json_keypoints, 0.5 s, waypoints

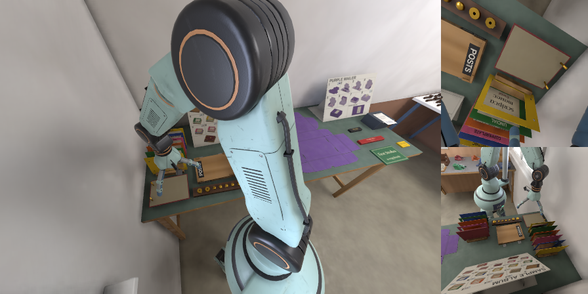R 395 77 185, 0 -1 -100, 54 84 -1, 142, tips 0 -104 132, 89 51 133, -89 51 133. Base. Head -43 50. Camera 26 157 731, 47 -45 -76, -69 -73 0
{"arm": {"points": [395.9, 78.3, 305.1, 351.9, 8.8, 185.9, 438.9, 145.5, 184.2], "thumb": [0.0, -103.6, 131.7], "index": [89.1, 51.3, 133.1], "middle": [-89.1, 51.3, 133.1]}, "base": [0.0, 0.0, 0.000], "head": [-0.757, 0.865]}

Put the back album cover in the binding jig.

{"arm": {"points": [426.8, 114.1, 199.8, 385.0, 44.6, 79.9, 468.5, 183.5, 79.8], "thumb": [0.0, -103.8, 131.5], "index": [90.1, 51.9, 132.2], "middle": [-90.2, 51.9, 132.2]}, "base": [-0.1, 0.0, 0.000], "head": [-0.755, 0.865]}
